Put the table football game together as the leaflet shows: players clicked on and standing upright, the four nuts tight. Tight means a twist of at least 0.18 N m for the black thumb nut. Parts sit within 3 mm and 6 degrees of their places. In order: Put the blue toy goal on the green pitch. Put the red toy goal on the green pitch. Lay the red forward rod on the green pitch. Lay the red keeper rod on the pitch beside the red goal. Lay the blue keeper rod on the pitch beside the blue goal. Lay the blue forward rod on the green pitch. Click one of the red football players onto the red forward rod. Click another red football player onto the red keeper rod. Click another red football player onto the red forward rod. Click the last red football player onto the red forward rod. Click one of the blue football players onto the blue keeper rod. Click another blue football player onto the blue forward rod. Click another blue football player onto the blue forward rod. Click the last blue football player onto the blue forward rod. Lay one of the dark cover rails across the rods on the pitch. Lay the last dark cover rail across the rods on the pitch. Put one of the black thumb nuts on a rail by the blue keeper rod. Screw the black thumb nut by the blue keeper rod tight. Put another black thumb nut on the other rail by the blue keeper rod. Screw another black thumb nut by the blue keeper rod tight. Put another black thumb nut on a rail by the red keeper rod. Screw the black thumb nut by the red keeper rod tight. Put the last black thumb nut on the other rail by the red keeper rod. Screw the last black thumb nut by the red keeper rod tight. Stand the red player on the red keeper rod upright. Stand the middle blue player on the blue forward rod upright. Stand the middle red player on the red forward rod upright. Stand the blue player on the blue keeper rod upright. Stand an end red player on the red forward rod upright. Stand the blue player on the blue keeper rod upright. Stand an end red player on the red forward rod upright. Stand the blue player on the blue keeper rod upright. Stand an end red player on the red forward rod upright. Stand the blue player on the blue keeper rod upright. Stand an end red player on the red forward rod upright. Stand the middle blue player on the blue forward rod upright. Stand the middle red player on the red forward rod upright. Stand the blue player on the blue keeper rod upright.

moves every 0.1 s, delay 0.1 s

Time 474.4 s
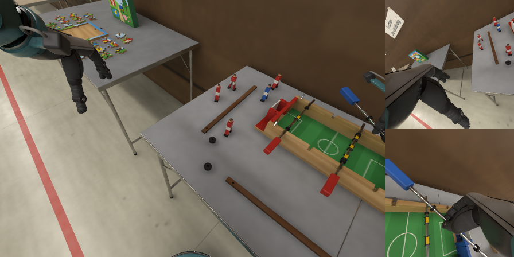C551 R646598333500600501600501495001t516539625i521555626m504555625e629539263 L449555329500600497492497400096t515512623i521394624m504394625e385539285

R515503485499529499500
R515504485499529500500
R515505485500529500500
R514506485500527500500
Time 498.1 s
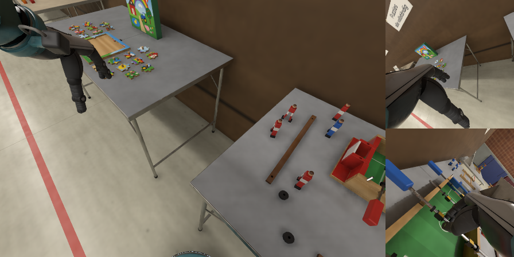C551 R677614303499600499569500427002t515537624i521554625m504554625e631546258 L449555329500600497492497400096t515512623i521394624m504394625e385539285

R500501500499500500500
R500502500
R499503500
R500502500
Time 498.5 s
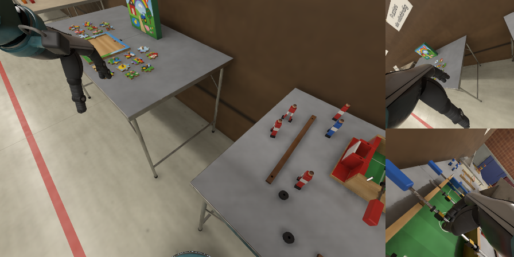C551 R677614303499600498569499427002t515537624i521554625m504554625e630546259 L449555329500600497492497400096t515512623i521394624m504394625e385539285

R500503500
R500503500
R500504500
R500504500
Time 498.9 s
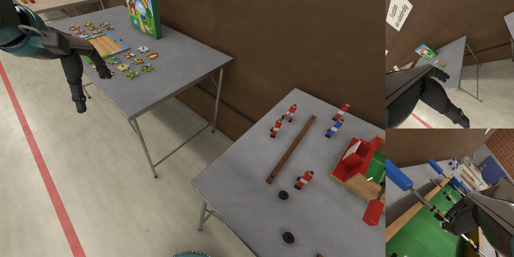C551 R677616303499600498569499427002t515537624i521553625m504554625e630547259 L449555329500600497492497400096t515512623i521394624m504394625e385539285

R500505500
R500505500
R500505500
R500505500
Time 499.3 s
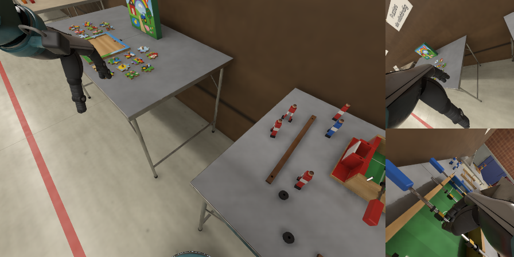C551 R677618303499600498569499427002t515537624i521553625m504554625e629548260 L449555329500600497492497400096t515512623i521394624m504394625e385539285

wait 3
Rt500502499i500498499m500499500
Rt500499500i500499500m500499500
Ri500501500m500501500
Rt500498500i500502500m500502500
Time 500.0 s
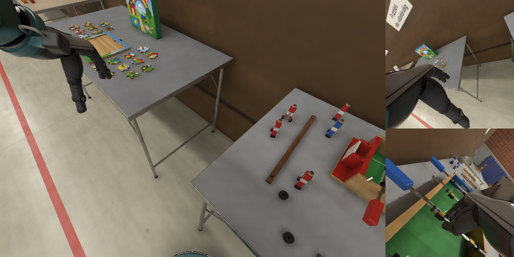C551 R677619303499600498569499427002t515537624i521553625m504554625e629549260 L449555329500600497492497400096t515512623i521394624m504394625e385539285

Rt500498500i500503500m500503500
Rt500497500i500503500m500504500
Rt500492500i500510500m500510500
Rt500487500i500515500m500514500
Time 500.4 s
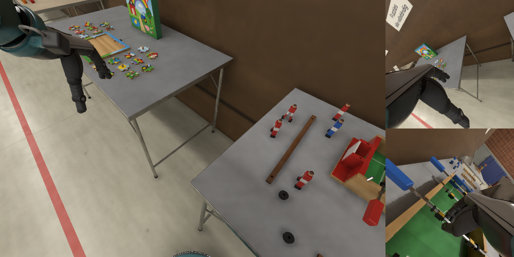C551 R677619303499600498569499427008t515534624i521557625m504558625e629549260 L449555329500600497492497400096t515512623i521394624m504394625e385539285

Rt500490500
hold
hold
hold
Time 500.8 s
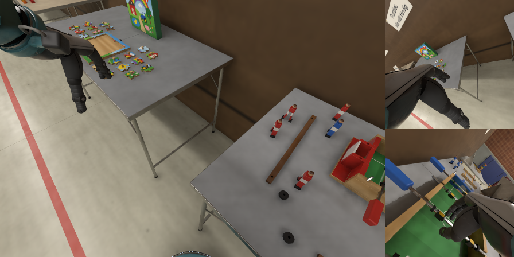C551 R677619303499600498569499427033t515523624i521571625m504571625e629549260 L449555329500600497492497400096t515512623i521394624m504394625e385539285

hold
hold
R499493500
R499481501500499500500
R493474508500495500500
